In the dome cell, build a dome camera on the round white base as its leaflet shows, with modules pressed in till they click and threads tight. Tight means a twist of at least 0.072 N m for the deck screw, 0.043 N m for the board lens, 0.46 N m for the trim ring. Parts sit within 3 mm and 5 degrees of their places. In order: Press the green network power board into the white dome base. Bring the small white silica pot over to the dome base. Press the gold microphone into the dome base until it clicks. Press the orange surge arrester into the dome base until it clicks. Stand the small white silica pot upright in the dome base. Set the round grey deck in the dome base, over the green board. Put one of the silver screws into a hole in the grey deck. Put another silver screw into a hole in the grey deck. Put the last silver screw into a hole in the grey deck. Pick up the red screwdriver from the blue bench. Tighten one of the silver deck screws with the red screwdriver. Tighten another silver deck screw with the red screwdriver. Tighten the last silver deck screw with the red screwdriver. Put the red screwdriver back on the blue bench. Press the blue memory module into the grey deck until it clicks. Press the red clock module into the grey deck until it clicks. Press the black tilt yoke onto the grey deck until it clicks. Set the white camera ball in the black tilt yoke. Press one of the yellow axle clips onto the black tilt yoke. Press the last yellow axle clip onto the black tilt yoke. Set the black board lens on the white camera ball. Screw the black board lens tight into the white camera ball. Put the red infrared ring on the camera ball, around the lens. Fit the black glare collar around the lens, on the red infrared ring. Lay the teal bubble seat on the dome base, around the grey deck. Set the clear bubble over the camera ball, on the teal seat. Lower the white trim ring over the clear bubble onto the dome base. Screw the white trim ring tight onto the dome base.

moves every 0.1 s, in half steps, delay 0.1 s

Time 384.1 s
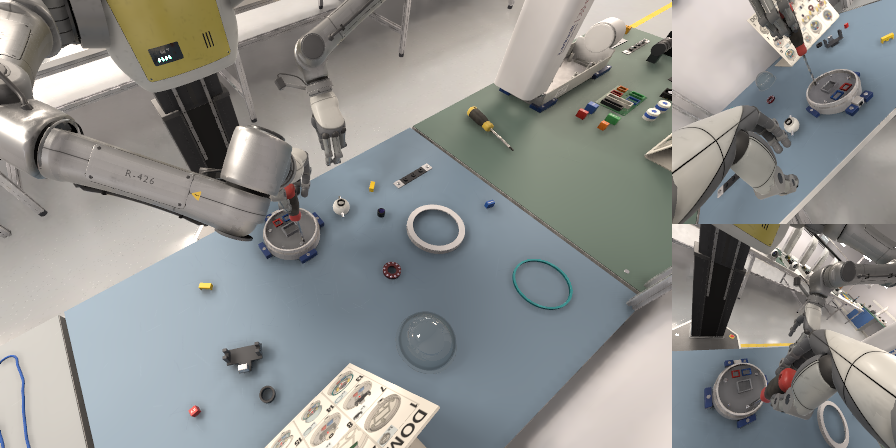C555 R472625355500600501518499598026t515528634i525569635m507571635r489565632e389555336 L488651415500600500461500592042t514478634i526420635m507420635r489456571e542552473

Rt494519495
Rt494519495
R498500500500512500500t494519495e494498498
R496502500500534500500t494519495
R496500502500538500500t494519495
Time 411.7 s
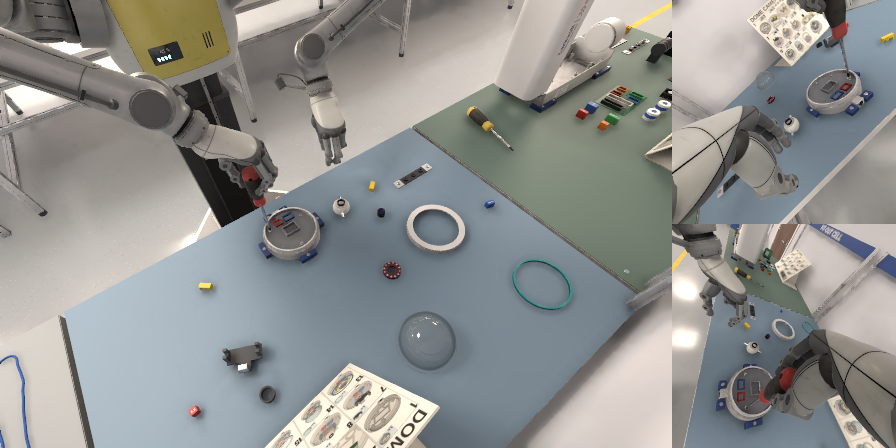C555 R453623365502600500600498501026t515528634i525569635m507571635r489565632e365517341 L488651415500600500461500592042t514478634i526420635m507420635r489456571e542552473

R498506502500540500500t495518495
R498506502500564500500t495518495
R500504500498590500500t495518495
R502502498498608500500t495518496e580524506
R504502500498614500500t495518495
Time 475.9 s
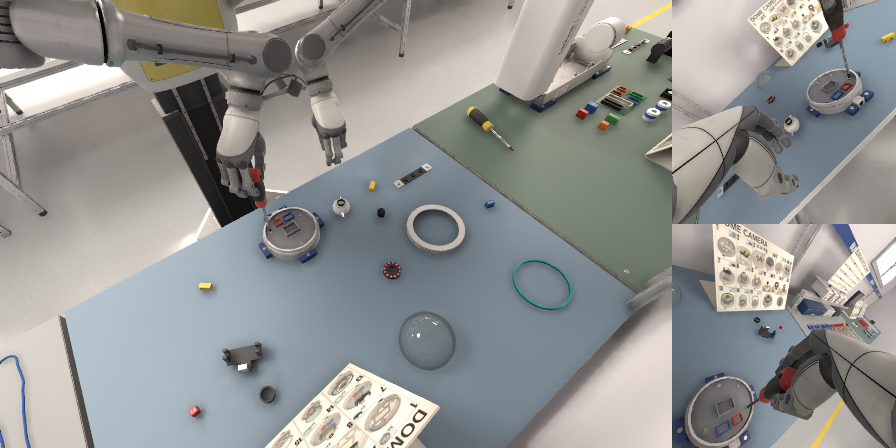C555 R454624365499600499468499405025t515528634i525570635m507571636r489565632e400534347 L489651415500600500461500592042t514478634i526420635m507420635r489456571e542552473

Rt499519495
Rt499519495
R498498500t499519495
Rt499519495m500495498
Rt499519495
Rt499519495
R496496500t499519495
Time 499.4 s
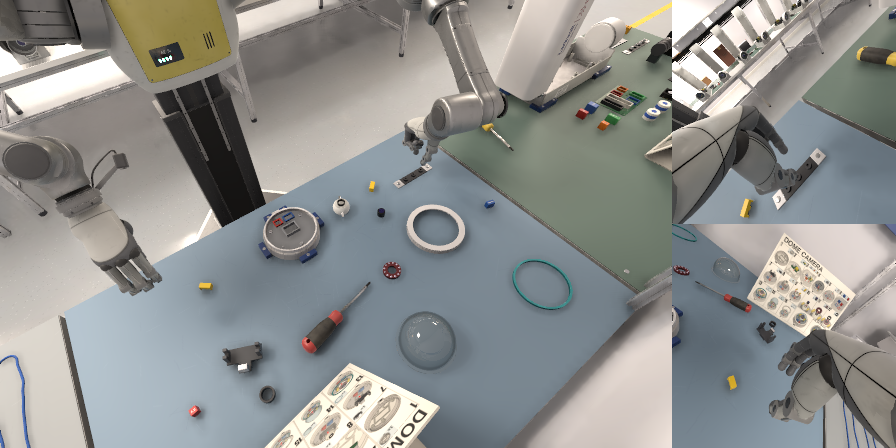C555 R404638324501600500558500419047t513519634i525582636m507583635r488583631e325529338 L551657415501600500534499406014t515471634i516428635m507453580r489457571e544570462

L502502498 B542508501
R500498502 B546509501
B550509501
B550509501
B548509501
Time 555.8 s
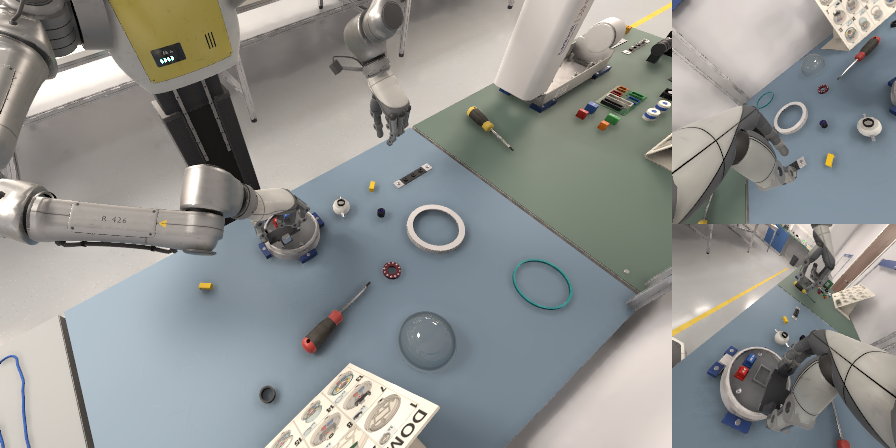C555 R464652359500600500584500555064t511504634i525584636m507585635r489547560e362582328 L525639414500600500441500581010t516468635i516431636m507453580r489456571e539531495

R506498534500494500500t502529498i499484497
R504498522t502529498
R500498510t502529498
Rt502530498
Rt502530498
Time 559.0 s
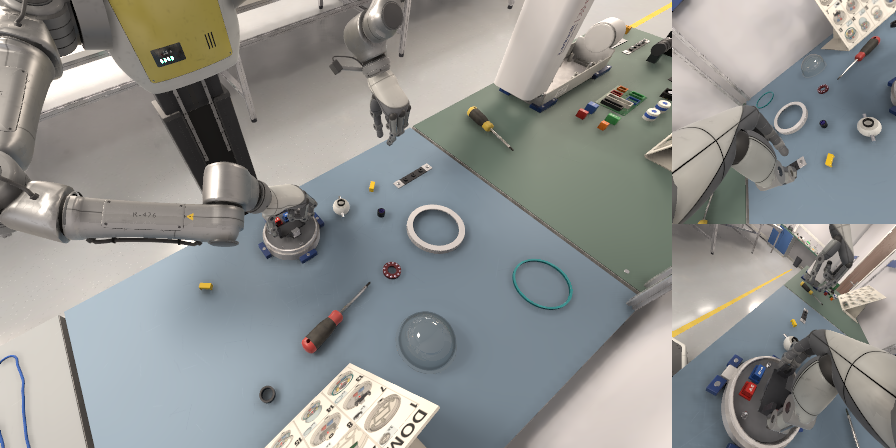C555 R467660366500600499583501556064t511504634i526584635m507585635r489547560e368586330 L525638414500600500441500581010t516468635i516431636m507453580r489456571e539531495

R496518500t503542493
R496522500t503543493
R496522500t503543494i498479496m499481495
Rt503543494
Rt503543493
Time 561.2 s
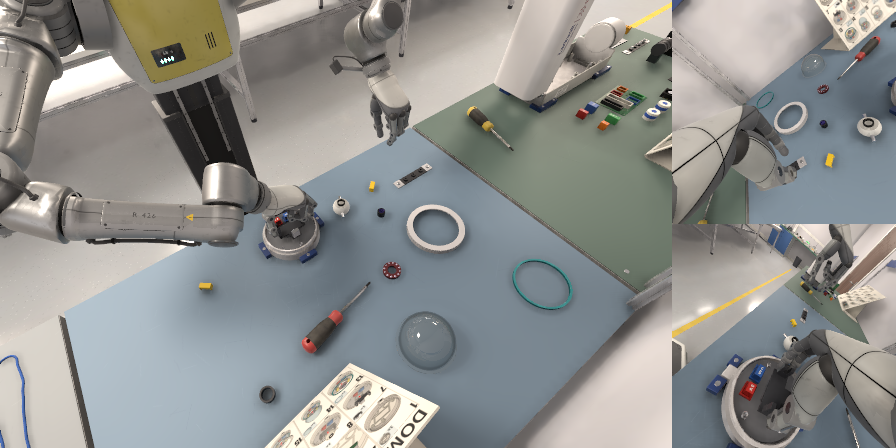C555 R467660366500600500583500555064t511505634i526585635m507585635r489547560e368586330 L525638414500600500441500581010t516468635i516431636m507453580r489456571e539531495

hold
Rt500498500i500498500m500498500
Ri500498500m500498500
Rt499495500i500501500m500501500
Rt499494500i499509500m500509499r500498505
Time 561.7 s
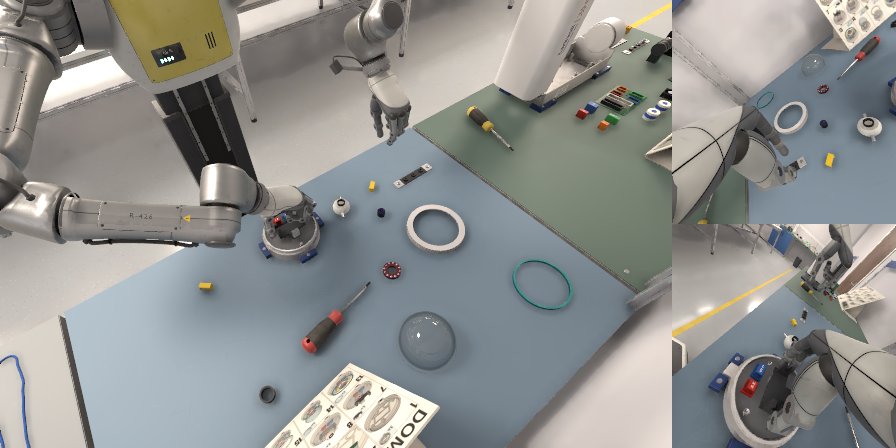C555 R466659365500600500583500556071t511502634i526589636m507590636r489547560e367586330 L525638414500600500441500581010t516468635i516431636m507453580r489456571e539531495

Rt499496500i499513499m500512499r500497507
Rt500499500m500511499r500497507
Rt500502500i500503500m500503500r500499506
Rt501503500
R498498502t501504500r500500503
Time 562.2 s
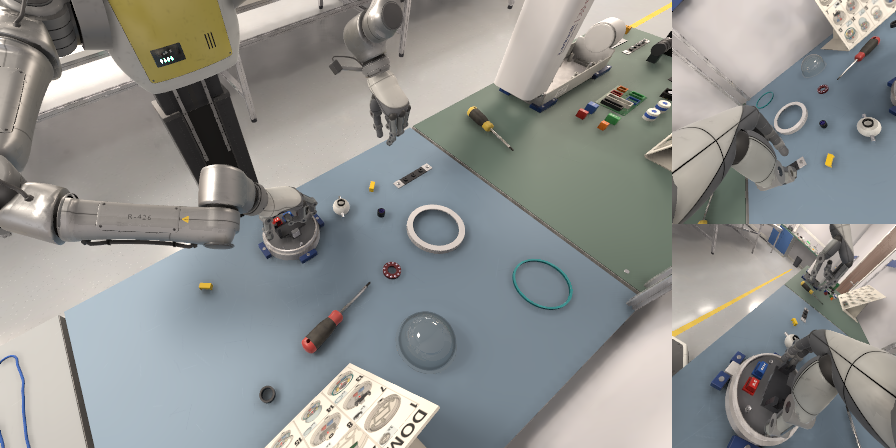C555 R465660365500600499583501556087t510498634i526602635m507602635r489543569e366586330 L525638414500600500441500581010t516468635i516431636m507453580r489456571e539531495

Ri500499500m500499500
Rm500499500
Lt499504501i500494502m500500505
Lt497517502i499480502m499496523
Lt495532501i505467501m498472546
Lt494536498i508466498m498447548
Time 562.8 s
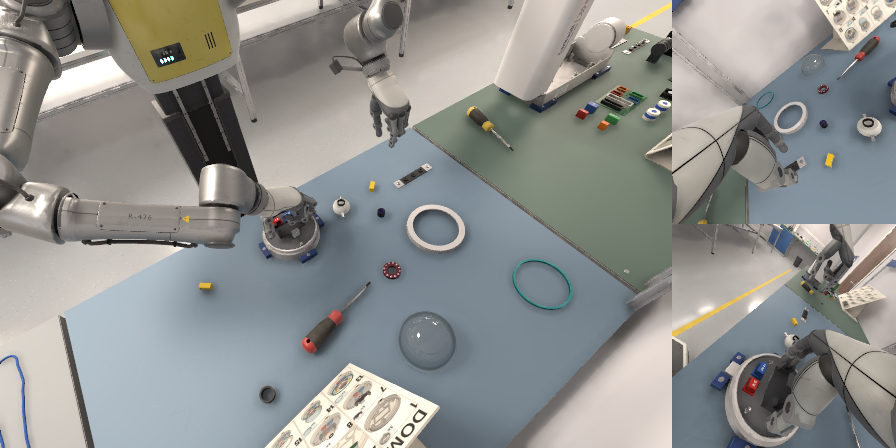C555 R465660365499600499583501556082t511502634i526600635m507600635r489543571e367586330 L525638414500600500441500581026t514477636i516418638m506452595r489456571e539531495

Lt496527496i507476497m499441530
Li505488498m502464509
Lm502482500
hold
R498496500 Lt500497501i501501500m501503500
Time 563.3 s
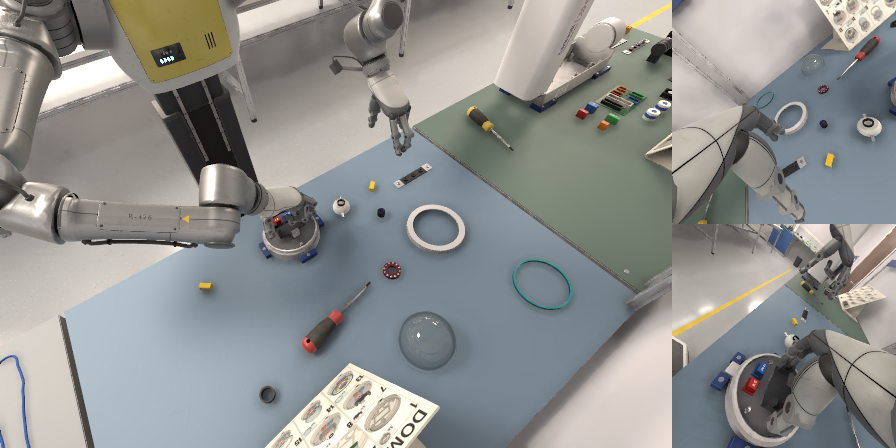C555 R465660365499600499583501556082t511502634i526600635m507600635r489543571e367586330 L525638414500600500441500581104t509510633i525389635m506390635r489456571e539531495

R498486500 Lt501494501i501504500m501509500
R496472500 Lt501491501i500507500m500512500
R492460498500488500500 Lt502490500i500506499m500511500
R486454496500474500500 Lt502491499m500511500
R476462488500454500500 Lt501491500i500505499m500511500
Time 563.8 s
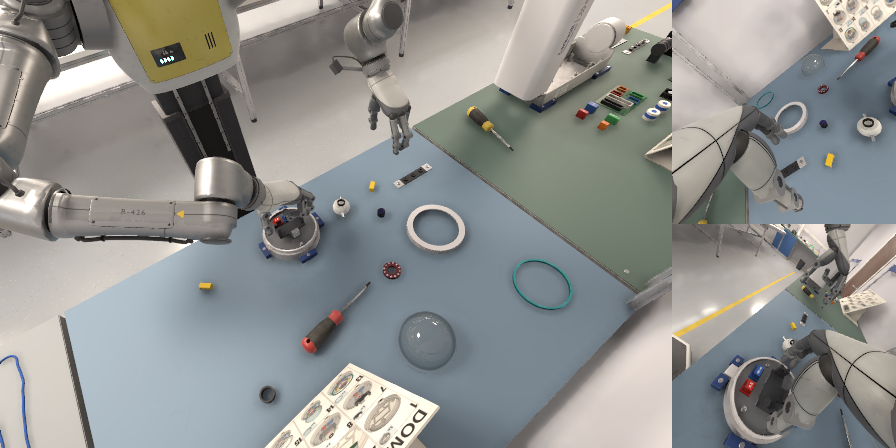C555 R465654364500600499580501560082t511502634i526600635m507600635r489543571e366584329 L525638414500600500441500581082t510499634i525399636m507402635r489456571e539531495

R470474482500438500500 Lt501491500i500507500m500505500
R466484480502428502500 Lt502490500i500510500m500505500
R466488482502426502500 Lt501497500i500511500m500503500
R464492482500426502500 Lt501497500i500504500
R464494482500426502500 Lt500498500i500504500
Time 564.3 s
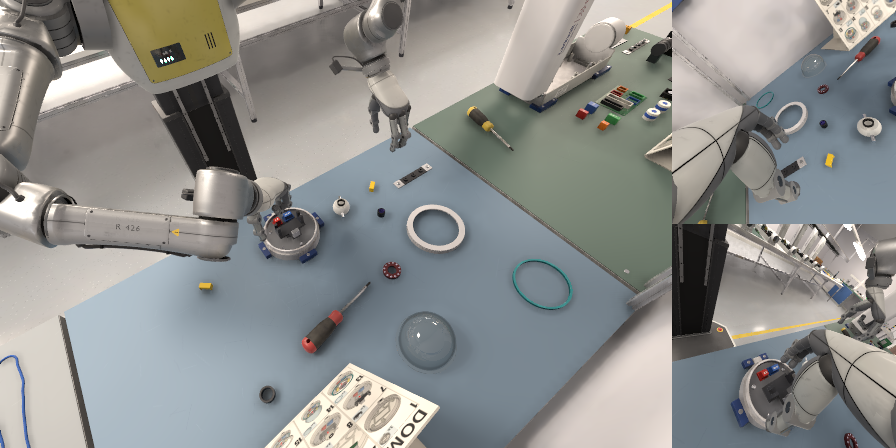C555 R457648360501600500533500594082t511502634i526600635m507600635r489543571e368585329 L525638414500600500441500581060t512488634i525411636m507412635r489456571e539531495

R464494480500426502500 Lt500496500i500501500m500502500
R464492480498426502500 Lt501487499i500506499m500507499r500500497
R464494480498426502500 Lt500499500i501500500m500501500r500501500
R466492480498426502500 Li501500500m500498500
R464494480500426504500 Li500498500
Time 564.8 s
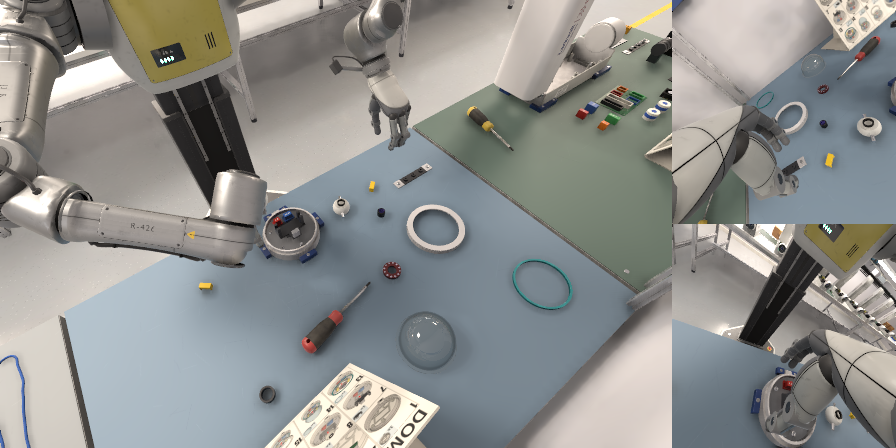C555 R448646354502600500467501594082t511502634i526600635m507600635r489543571e376583331 L525638414500600500441500581049t513481634i526414635m507416635r489457570e539531495

R464492480498426504500 L496498500
R464494480498426502500e532466504 L488504494498492498500
R464492480498426502500e526448502 L476510484496482496500
R464494478498426502500e528436502 L462518472494470494500
R464494478498426502500e522428504 L450524464494458492500e504540376
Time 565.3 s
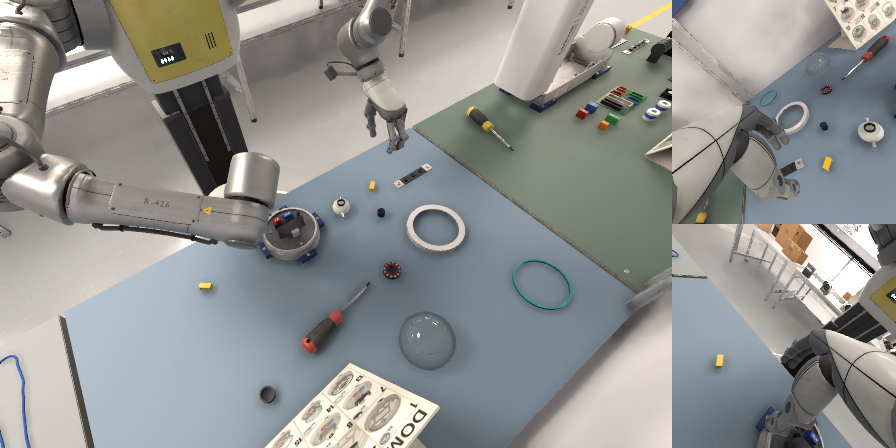C555 R439645349501600500415501553082t511502634i526600635m507600635r489543571e382574331 L522640412502600498434502576055t513485634i525413635m507413635r489457571e540533490

R462492478498426502500e516432504 L442528458492452490500e494552346
R462490478500426502500e504444502 L438528454492448488500e480560334
R462494480500426502500 L436534454494448488500
R464492480498426502500 L436532454494448486500
R464492480498428500500 L438532456496450486500
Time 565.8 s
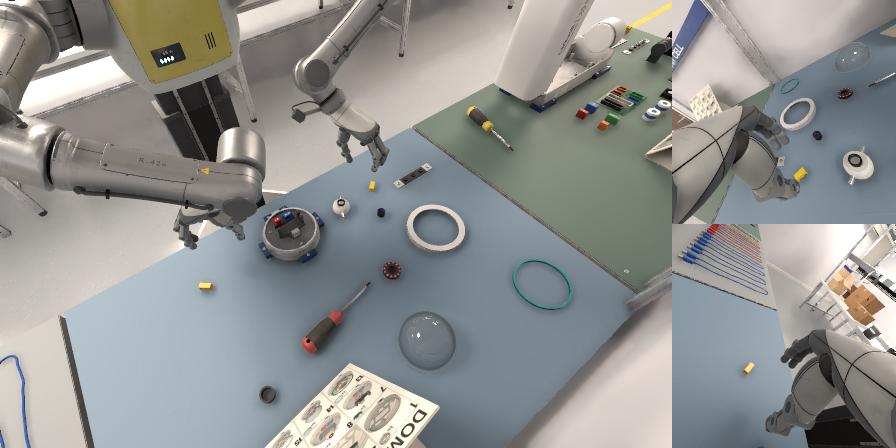C555 R431643344501600501401501489082t511502634i526600635m507600635r489543571e383558331 L509648400512599495409513539056t513485634i525413635m507413635r489457571e537546454

R464492480498426500500 L440530458498452486500
R464492482498426502500 L446526462498456488500e430556398
R466492482500428502500 L454522466498462490500e428530412
R466492482500428500500e450460496 L466516474500470492500e436512434
R466490482498428500500 L474512480500478494500e448504448
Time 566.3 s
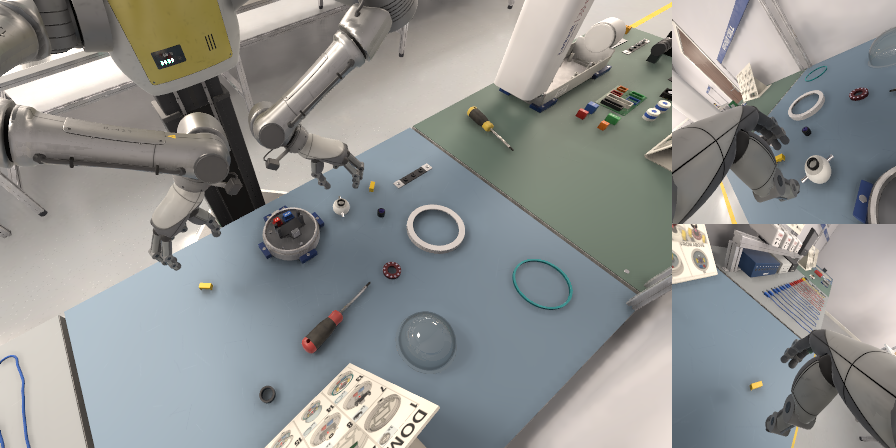C555 R422642338500600501429501429082t511502634i526600635m507600635r489543571e374549330 L496655390523597500403523501056t513485634i525413635m507413635r489457571e520562425

R466490484498428500500e430474496 L482508490500486496500e462498466
R466492486500428502500e414484496 L490506496500492498500e472496480
R466494484500428500500 L496502498
R468490482498428500500
R466492484500428500500
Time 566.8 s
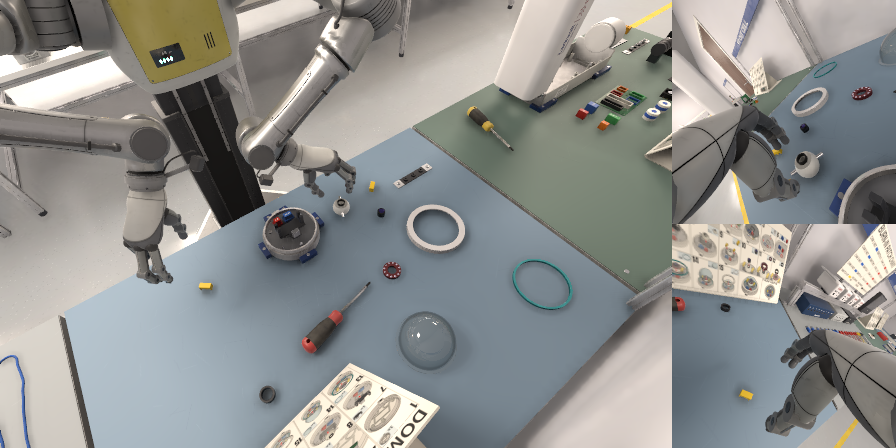C555 R413640333500600501489500401082t511502634i526600635m507600635r489543571e354541330 L492657387526597502404526491056t513485634i525413635m507413635r489457571e511562416

R468492484500430498500
R470492484500438498500
R474492486500446498500e418484528
R480494490500456498500 L500498502
R486496492500466498500
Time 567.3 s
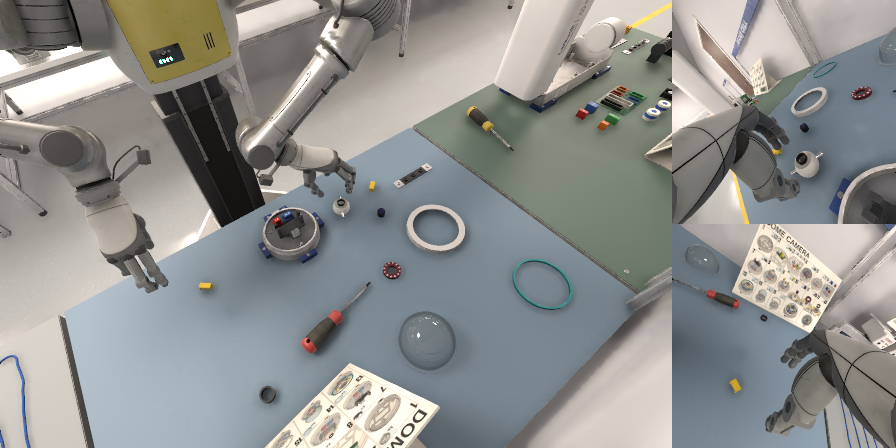C555 R405639328500600500545500411082t511502634i526600635m507600635r489543571e328536335 L492657387526597502404526491056t513485634i525413635m507413635r489457571e511562416

R490496496500478500500
R494496498500488500500
hold
R498498502
R500498504502500500500
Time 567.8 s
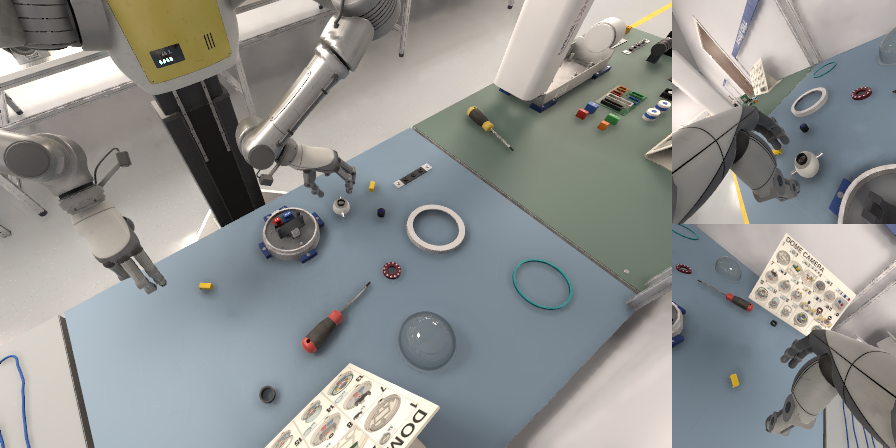C555 R403639327500600499558500419082t511502634i526600635m507600635r489543571e320534339 L492657387526597502404526491056t513485634i525413635m507413635r489457571e511562416

hold
hold
R500498502
hold
L502498504
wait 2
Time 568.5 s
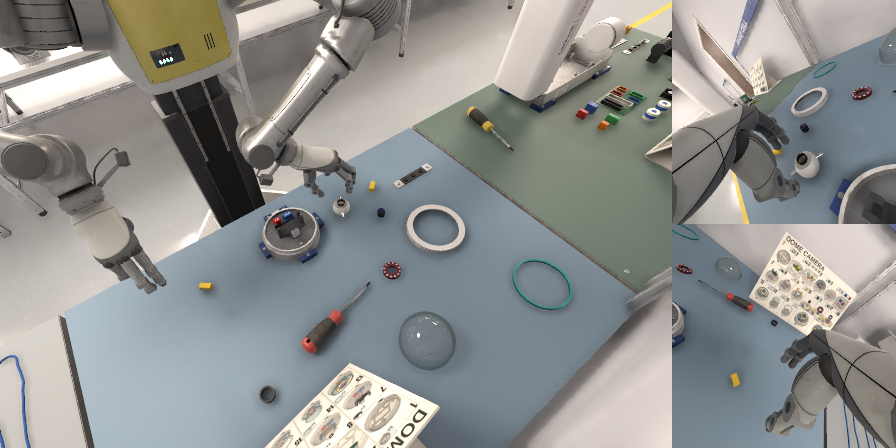C555 R403639327500600500558501419082t511502634i526600635m507600635r489543571e319534339 L493657388526597502404526491056t513485634i525413635m507413635r489457571e511562417

hold
L512514494500502500500e490498492
L522530484e482496486
L520540484500502500500
L512540492
L506532498
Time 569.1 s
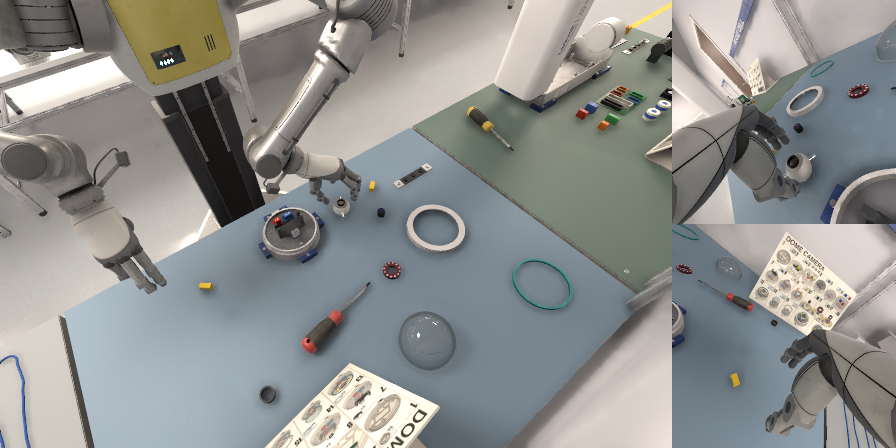C555 R403639327500600500558500419082t511502634i526600635m507600635r489543571e319535339 L496663385526597502404526492056t513485634i525413635m507413635r489457571e509562415

L502522502498502500500
L500510504
hold
hold
hold
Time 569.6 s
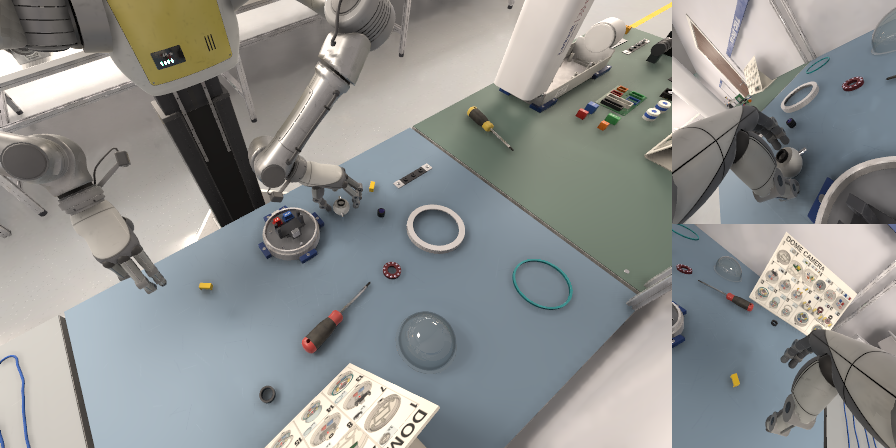C555 R403639327500600500558500419082t511502634i526600635m507600635r489543571e319535339 L496668384526597501404526493056t513485634i525413635m507413635r489457571e508566414

Lt501496500i500503500m500503500
Lt501494500i500505500m500505500
hold
Lt501496500i500505500m500505500
Lt501497500i500504500m500505500
Lt501497500i500504500
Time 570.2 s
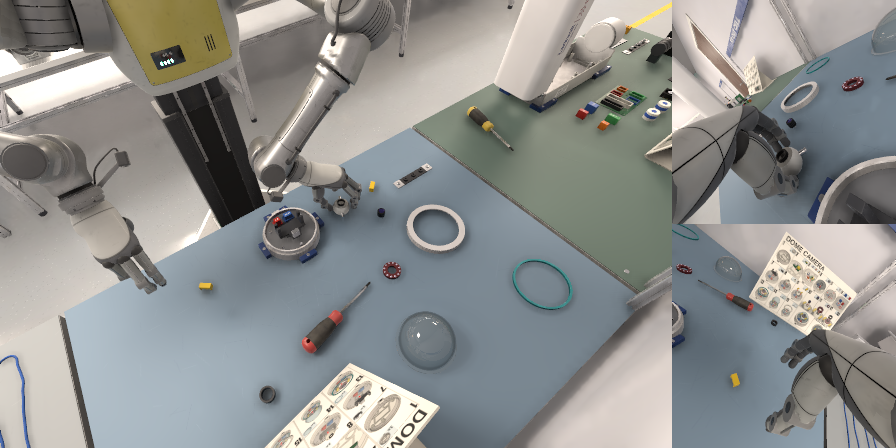C555 R403639327500600500558501419082t511502634i526600635m507600635r489543571e319535339 L496668384526597501404526493044t514479634i525419635m507419635r489457571e508566414

Lt501496500i500504500m500504500
Li500504500m500504500
Lt500501500i500504500m500504500
Lt500498500i500501500m500501500
Lt501492499i500501500m500502499r500499498
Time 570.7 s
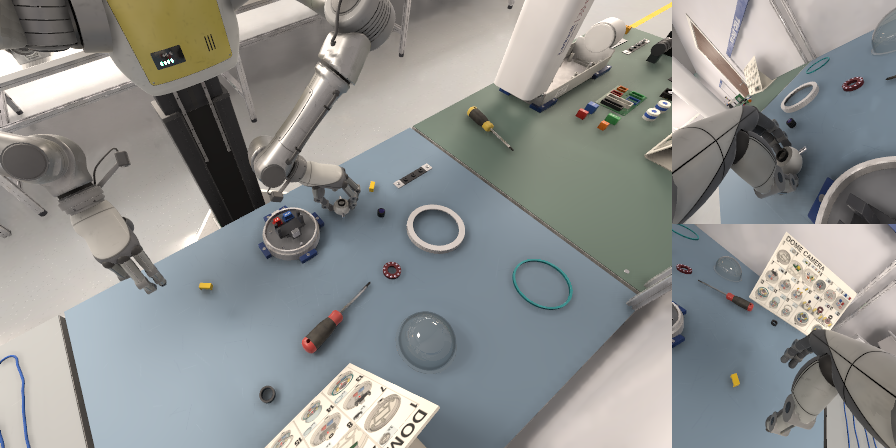C555 R403639327500600500558501419082t511502634i526600635m507600635r489543571e319535339 L496668384526597501404526493038t514478634i526424635m507424635r489457571e508566414

Lt501489498i500502499r500500497
Lt501491498r500500497
Lt501491498i499505499m500505499r500500497
Lt500492499r500500497
Lt500492499r500500497
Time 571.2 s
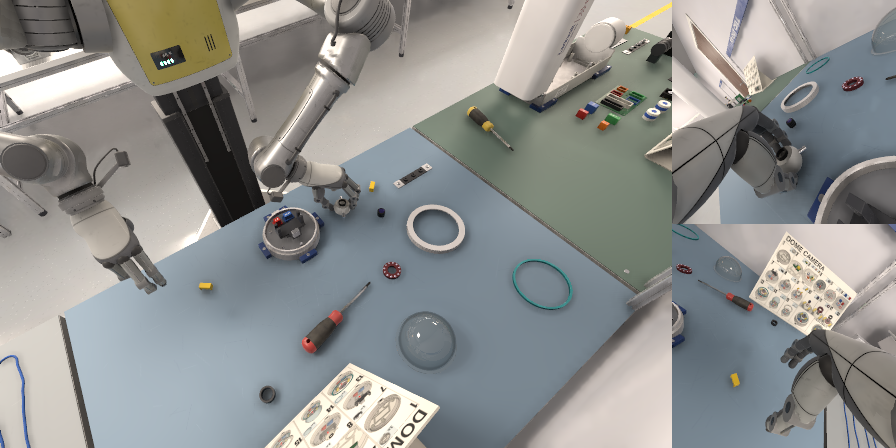C555 R403639327500600500558501419082t511502634i526600635m507600635r489543571e319535339 L496668384526597501404526493036t514475634i526423635m507423635r489457567e508566414

Lt500492499r500500497
L500494502
L500486502t500491499r500499497
L500468502
L498446502500502500500
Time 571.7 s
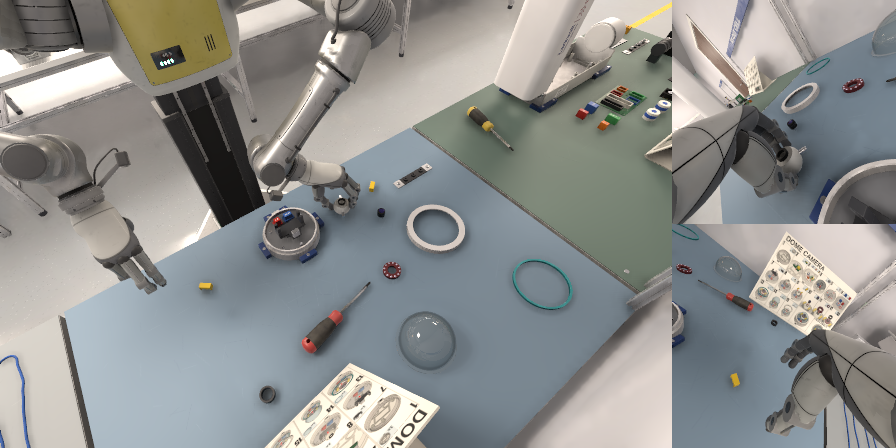C555 R403639327500600500558501419082t511502634i526600635m507600635r489543571e319535339 L496666384526597501404526493036t514476634i525423635m507424635r489456563e508565414

L490426498500510500500t501491498r500499498
L476414490500522500500
L460422480500536500500
L448442472502546500500t500491498r500498499
L440464468502554500500
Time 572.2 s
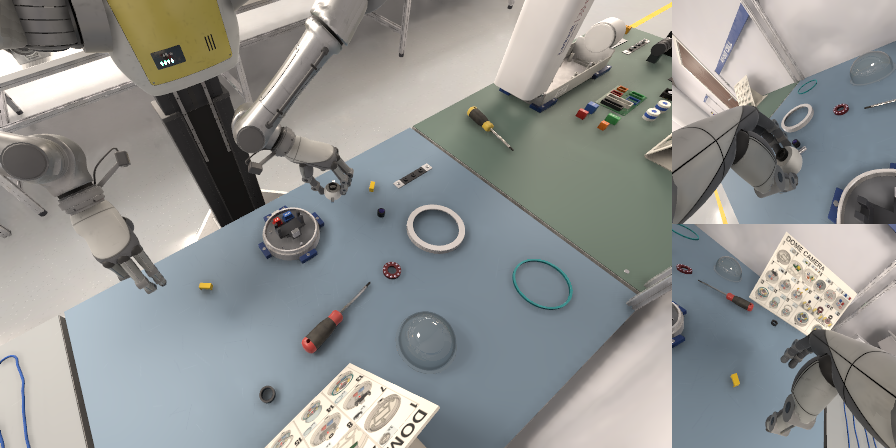C555 R403639327500600500558501419082t511502634i526600635m507600635r489543571e319535339 L490648381526597496404526513036t514476634i525423635m507424635r489455561e508550415

L438482466500558500500
L438494468498558500500
L440500468498558502500t500491499
L444504470500556502500t500491499
L450510474500548500500t500491498
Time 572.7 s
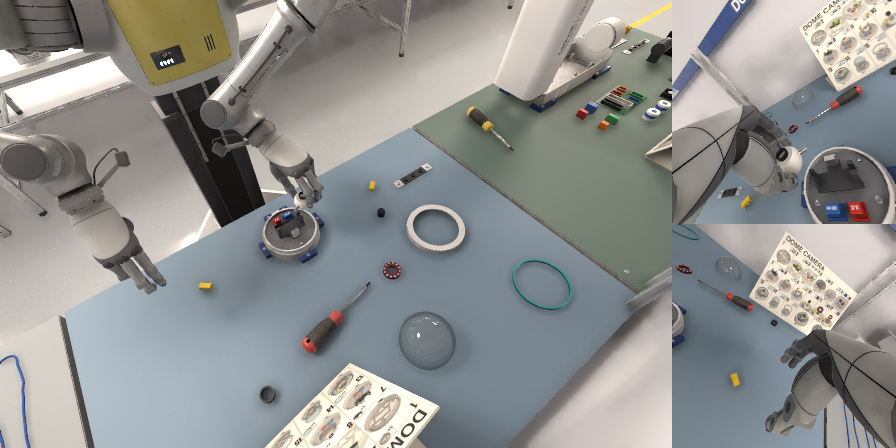C555 R403639327500600500558501419082t511502634i526600635m507600635r489543571e319535339 L474645371521597485423526559036t514476634i525423635m507424635r489453560e500541412

L458514480498538500500t500491498
L470520484498530502500t500491498
L482522490500520502500t500491498
L492520498500510502500t500491498
L496512502t500491498
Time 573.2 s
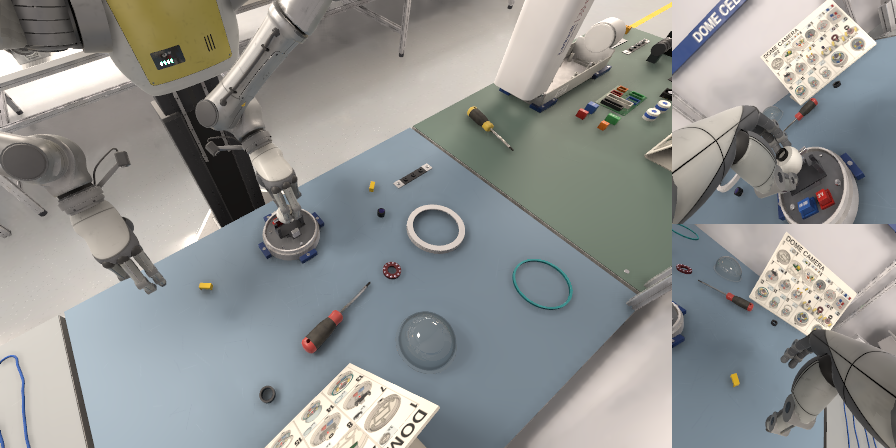C555 R403639327500600500558501419082t511502634i526600635m507600635r489543571e319535339 L465649365516597480443526578036t514476634i525423635m507424635r489453560e497542410

Lt500491499
L500498502498500500500t500491499
Lt500491499
Lt500491498
Lt500491498
Lt500491498
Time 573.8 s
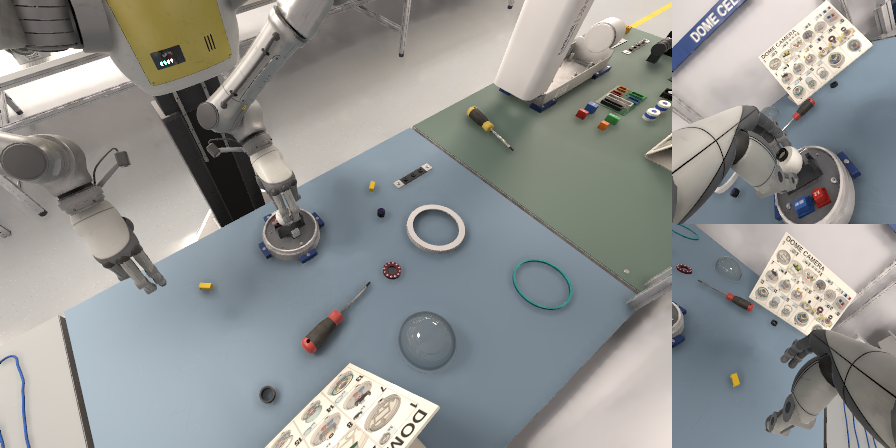C555 R403639327500600500558501419082t511502634i526600635m507600635r489543571e319535339 L465650365515597479444526578036t514476634i525423635m507424635r489453560e497543410

Re510494492 L502506504500502500500t500491498
L506520506498508498500t500491498
L506528506496510498500t500491498
L502526506t500491499
L500516504t500491499
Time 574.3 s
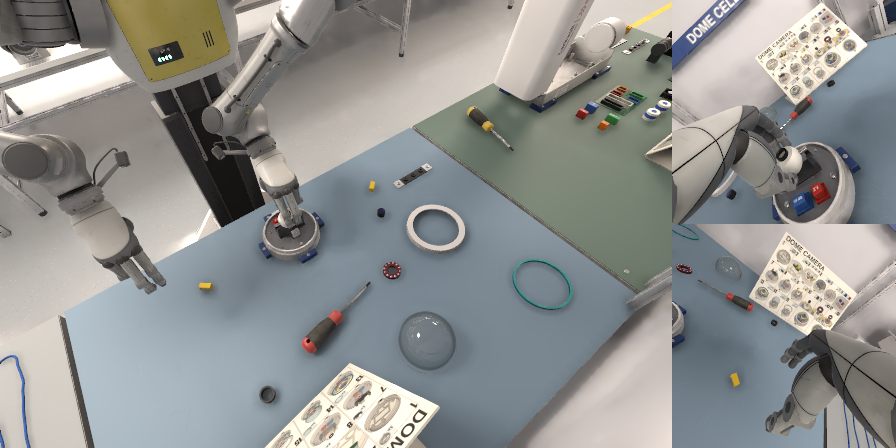C555 R403639327500600500558501419082t511502634i526600635m507600635r489543571e320534338 L465654366515596477447527581036t514476634i525423635m507424635r489453560e497546409

L500512504t500491499
L500508504t500491498
Lt500491498
Lt500491498
Lt500491498
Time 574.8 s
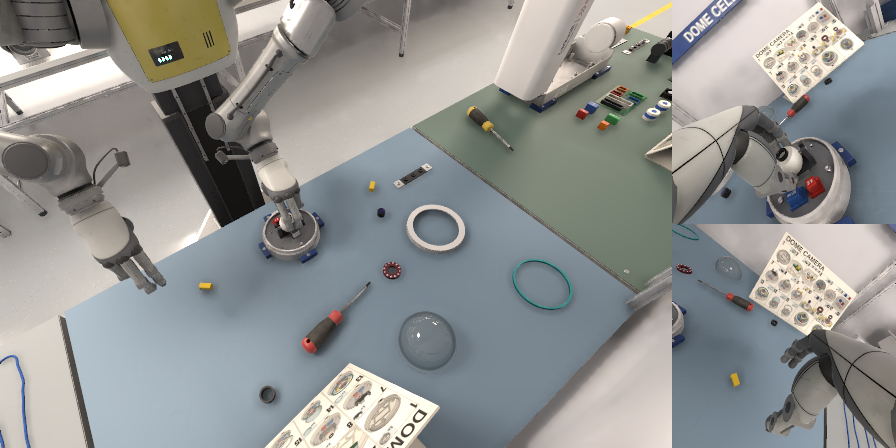C555 R403639327500600500558501419082t511502634i526600635m507600635r489543571e320534338 L465657366515596477448528581036t514476634i525423635m507424635r489453560e497549408

Lt500491499
Lt500491499
Lt500491499
Lt500495499i500502500m500502499
Lt500500499i500500501m500501500
Lt500501500i500499500m500499500
